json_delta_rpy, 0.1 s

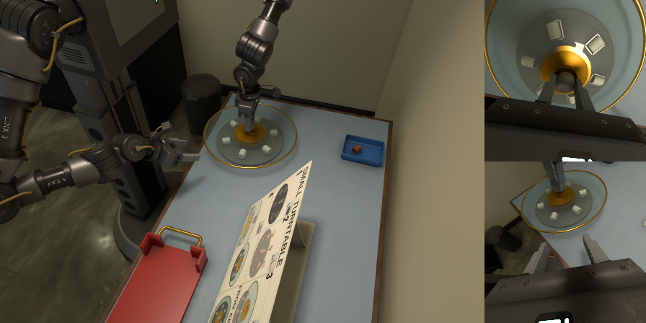R 291 -113 891, 38 71 -59, 88 -47 0, 66. L 402 93 862, 0 0 -100, 15 -99 0, 34. Base. Camera 756 -706 1665, -29 59 -75, 91 41 -3

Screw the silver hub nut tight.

{"left": {"rotation": {"roll": 0.0, "pitch": 0.0, "yaw": -11.5}, "grip": 0.21}}
